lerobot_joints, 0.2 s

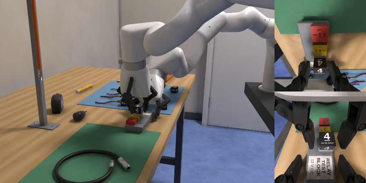R joints 33 64 5 62 67 33 -98, 657 199 23, 13 77 -63, 99 -17 0, 82. L joints 0 39 5 85 12 58 78, 676 240 67, -4 -23 -97, 99 -17 0, 48. Camera 538 1186 415, 14 -94 -30, -99 -15 0
{"right_j1.pos": 33.4, "right_j2.pos": 64.0, "right_j3.pos": 5.2, "right_j4.pos": 62.3, "right_j5.pos": 66.9, "right_j6.pos": 32.7, "right_j7.pos": -98.4, "right_grip.pos": 92, "left_j1.pos": 0.0, "left_j2.pos": 38.8, "left_j3.pos": 5.3, "left_j4.pos": 85.5, "left_j5.pos": 12.1, "left_j6.pos": 57.7, "left_j7.pos": 77.8, "left_grip.pos": 54}

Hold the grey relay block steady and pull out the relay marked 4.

{"right_j1.pos": 33.3, "right_j2.pos": 64.0, "right_j3.pos": 5.2, "right_j4.pos": 62.3, "right_j5.pos": 66.9, "right_j6.pos": 32.6, "right_j7.pos": -98.5, "right_grip.pos": 92, "left_j1.pos": 0.1, "left_j2.pos": 38.9, "left_j3.pos": 5.2, "left_j4.pos": 85.6, "left_j5.pos": 12.1, "left_j6.pos": 57.5, "left_j7.pos": 77.8, "left_grip.pos": 54}
